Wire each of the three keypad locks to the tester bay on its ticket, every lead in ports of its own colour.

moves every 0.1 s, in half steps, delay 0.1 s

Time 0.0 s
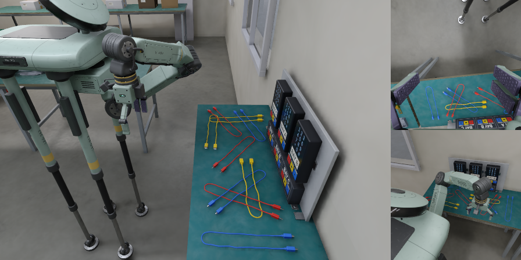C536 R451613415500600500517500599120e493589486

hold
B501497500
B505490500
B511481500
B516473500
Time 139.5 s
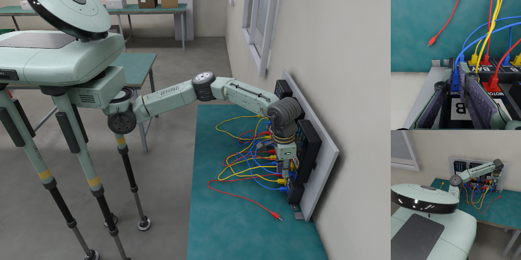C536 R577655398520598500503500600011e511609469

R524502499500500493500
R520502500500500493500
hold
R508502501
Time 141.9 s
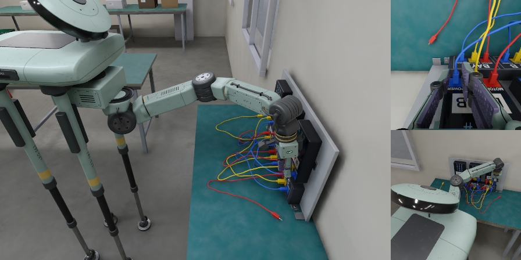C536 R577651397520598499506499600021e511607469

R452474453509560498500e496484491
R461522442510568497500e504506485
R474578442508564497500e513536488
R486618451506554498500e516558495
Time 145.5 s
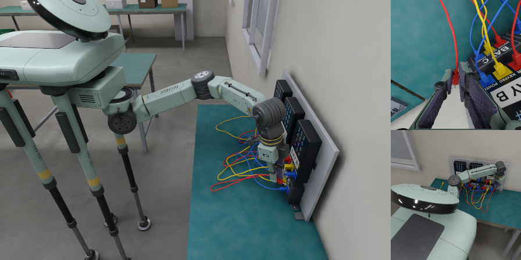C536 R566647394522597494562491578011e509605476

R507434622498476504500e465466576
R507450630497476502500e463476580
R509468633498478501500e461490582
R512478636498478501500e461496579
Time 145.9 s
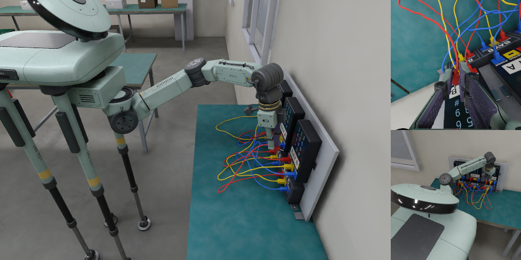C536 R567634419521598496548493587011e501600493

R512490636498478504500e461504574
R513500638497476502500e459508573
R512512636498478501500e459514568
R514520639498476501500e459518566
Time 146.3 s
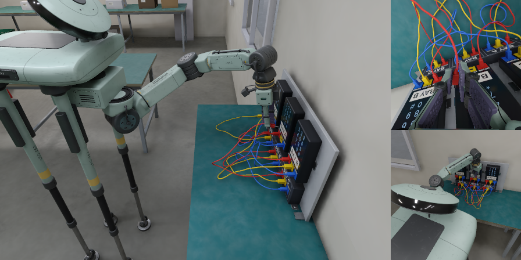C536 R570632447521598497533496594011e492602508

R515530634498478501500e461522559
R515538634498476501500e461522554
R515548626498476501500e466530548
R515556621498478501500e471536542
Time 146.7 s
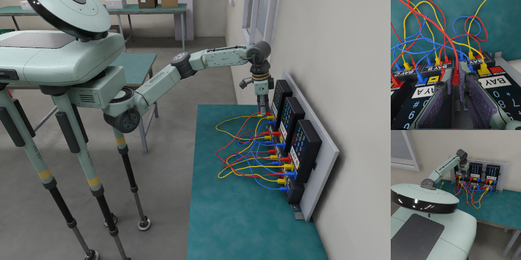C536 R572639475520598499517498598011e485607520

R518564604497482500500e476536535
R518566584497484500500
R515554554
R514538525
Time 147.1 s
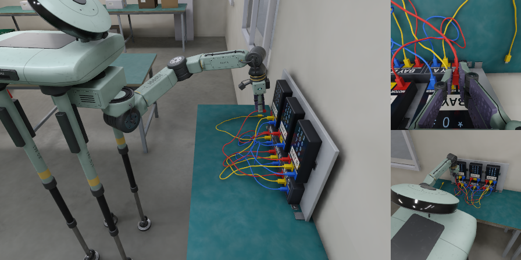C536 R576650494520598498506500600011e481613525

R509518508
hold
hold
hold
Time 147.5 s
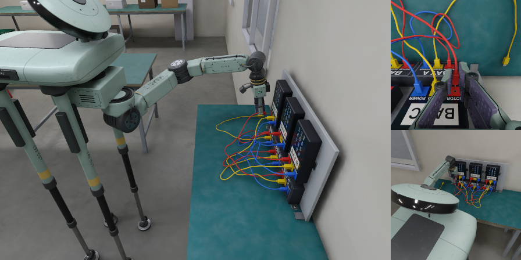C536 R577655497520598499505500600011e482616525

R509502496500494500500
R521502494500488500500
R528500494
R530498497502496499500
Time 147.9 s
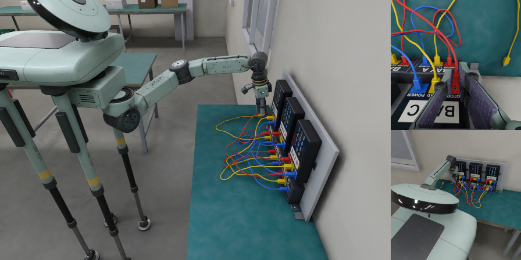C536 R581655496519598500499500600011e485616523

R533500498501500494500
R532502499501500492500
R526502498
hold
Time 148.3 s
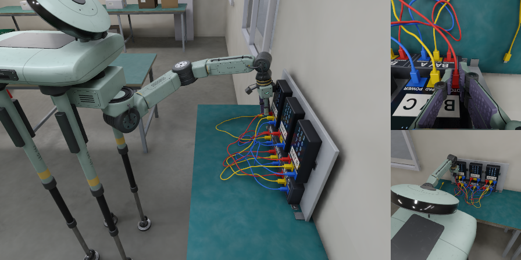C536 R584655496520598501499499600011e488616520

R510500500499500496500
R502498499499500498500
R497498500e494492505
R497498500
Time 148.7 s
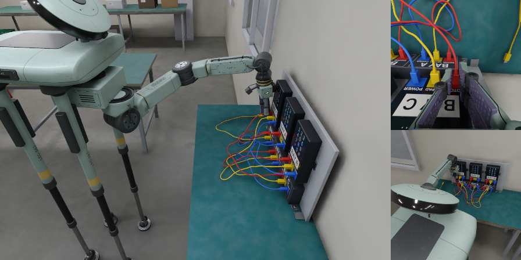C536 R584655496520598501499500600011e487616521

R497498500
R497498500500500500500
hold
hold
R500500500
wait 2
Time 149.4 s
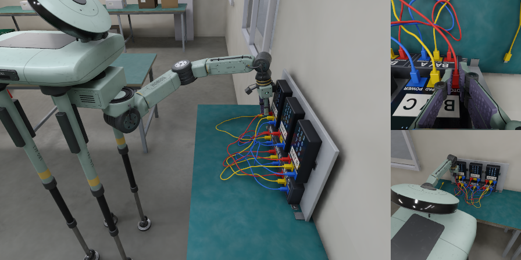C536 R584655496520598500499500600011e487616521

hold
R498500501500500500510
R497500500
hold
hold
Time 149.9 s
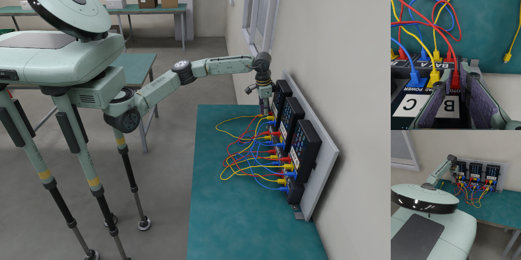C536 R583655496520598500499500600021e486616521

hold
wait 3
R498494501
R490482503
R484472515
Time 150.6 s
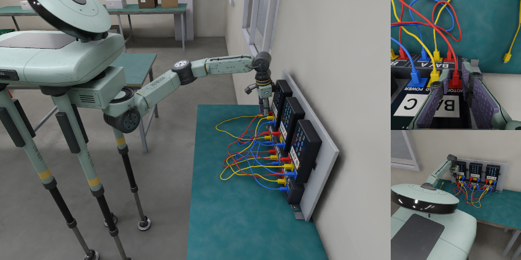C536 R583655496520598500499500600021e486616521

R482468536
R488480561500500500505
R500506590500502500500e486504515
R512536606500504500500e492518513
